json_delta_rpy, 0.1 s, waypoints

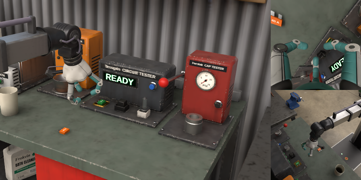R 783 -73 992, 34 -3 -94, 94 -1 34, 47, tips 0 -32 133, 27 16 133, -27 16 133. Camera -160 -728 1504, 83 40 -39, 45 -89 5

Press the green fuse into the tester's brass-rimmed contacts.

{"done": true}
